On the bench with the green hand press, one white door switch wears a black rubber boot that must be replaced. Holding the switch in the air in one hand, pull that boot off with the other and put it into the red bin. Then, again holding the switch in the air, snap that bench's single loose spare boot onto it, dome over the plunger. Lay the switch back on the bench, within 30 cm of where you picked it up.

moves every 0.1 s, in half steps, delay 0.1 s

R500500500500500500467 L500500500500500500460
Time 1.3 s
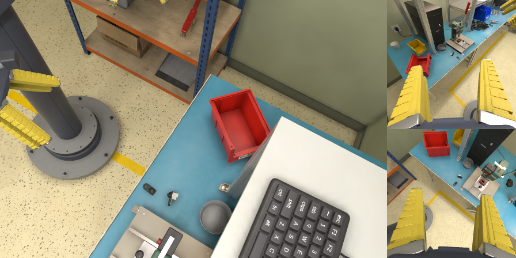C565 R436648324564577500507494400110e343628263 L477649406522545414405490470110e477666529

R506514499505502497500 L507498496502504499460
R513538495512504494500 L518496491504510495460
R528562493520504490500 L531498482504516491500
R538578492527506486500 L542502476504520487460
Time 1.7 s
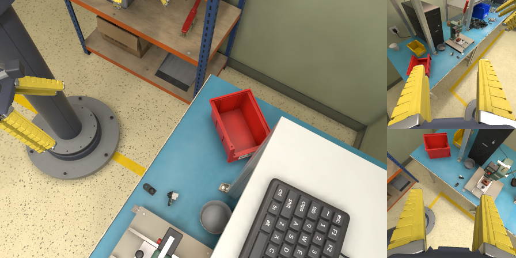C565 R439656324567574505504502400102e339633263 L481648404518547413403494477093e479665529

R549584491529508485500 L553510473505524484460
R555582490527508486500 L561518469503526480460
R563580491524508490500 L564528467501524479469
R569576490521508492500 L568536465498524479500
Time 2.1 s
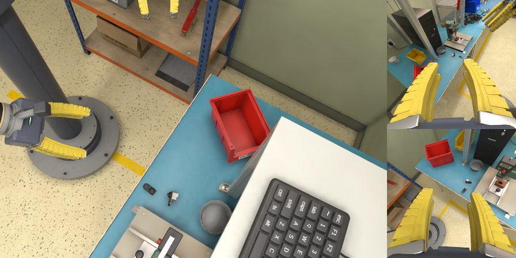C565 R449671322573567514500520402078e336643265 L492651398509547412400506493046e480663526

R572572488517506494500e536552513 L569544463496522475500
R576570486513506498500 L570550462494520471500
R576566486507506501500 L568554461492520471500
R577564483502506504500 L565554460492518471500
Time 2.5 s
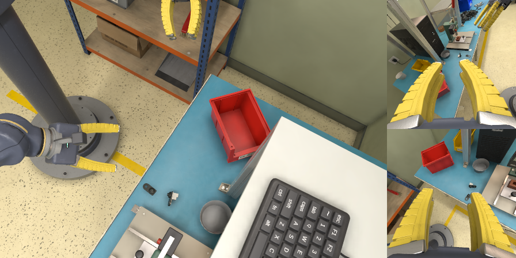C565 R464687319575564518496531405078e343655267 L507661390503543410403524509036e481667520

R573564481498506505500 L560552458489514470500
R572566479496506509500 L557550457488512468500
R568568479492504511500 L551548458488510468500
R564570476488504511500e570518523 L545544457488510468500
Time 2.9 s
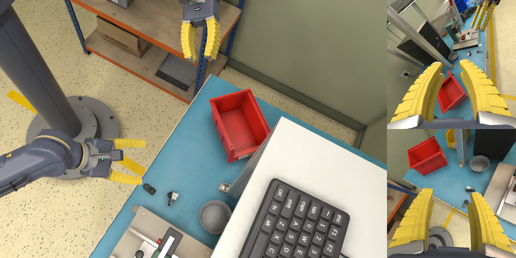C565 R482703314571569514491529405078e360665273 L521673380501535406414549517036e481675508

R560572472486504512500 L539538458486508469500
R559576470482504514500 L536532457485506467500
R555580467480504514500 L529528456487504466500
R548582467479504515500 L525522456488502468500
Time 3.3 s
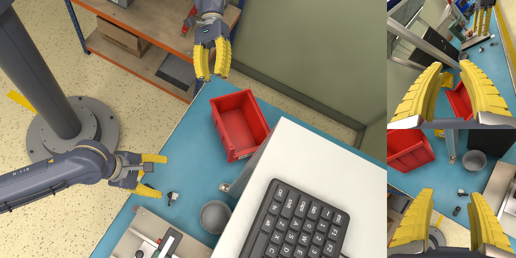C565 R493718309565576506487518403078e371668277 L528680371502526403428567516036e480681500

R540578468480504514500 L518514461487500471500
R536568473482504514500 L512510467489500474500
R525550478485502510500 L508506476493500481500
R515532486489502505500 L505502484496500488500
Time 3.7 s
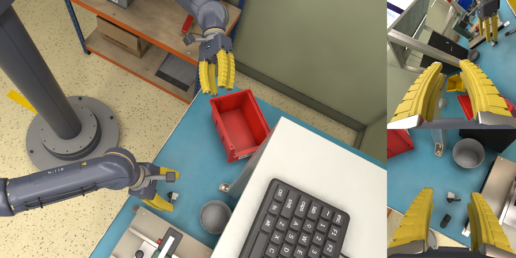C565 R501735302556582493484503401078e385672286 L532683363505516402444582511036e477688488

R507516492493502504500 L503500492498500492500
hold
R502500499
hold
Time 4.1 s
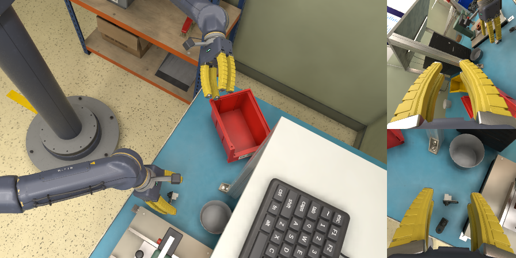C565 R502737301555583490483500401078e387672287 L532683362506515401447584510036e476688487

R500500500500500500484
R500506500
R502516499
R504530498
R505544497501500497500
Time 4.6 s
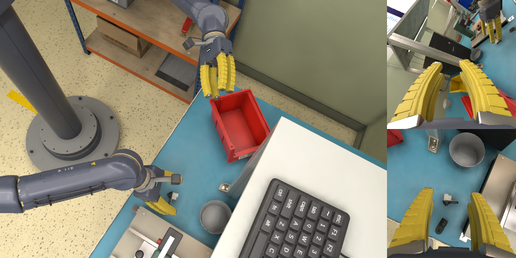C565 R503739301555583490483500401073e388674288 L532683362506515401447584510036e476688487

R505544497
R504530498
R504514498
R502508499
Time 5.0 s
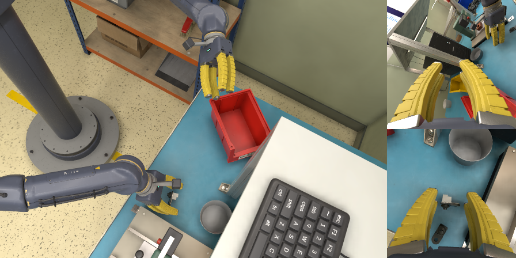C565 R504747300556583491483500401062e388678291 L532683362506516401447584510036e476688487

hold
R500502500
R500500500500500500478
hold
hold
